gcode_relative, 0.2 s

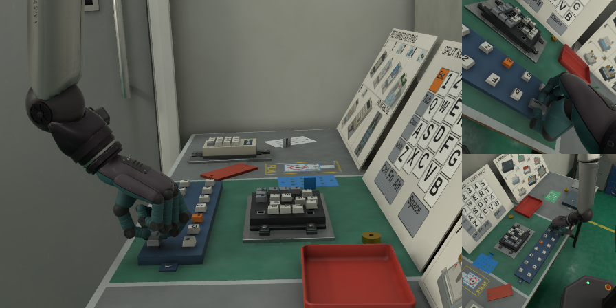R 372 -176 22, 1 -1 -100, 96 -29 1, 4, tips 18 32 106, 18 60 108, 6 43 70, -9 40 62, -21 39 56. Base. Camera 315 -970 341, 21 95 -24, 97 -23 -5

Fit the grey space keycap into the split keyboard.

G91 G1 X7.3 Y2.2 Z14.6 A0.0 B0.0 C0.0 S0.0
M100 (middle) 0.0 0.0 -1.8
M100 (ring) 0.0 0.0 -1.5
M100 (little) -0.5 -1.0 -0.5
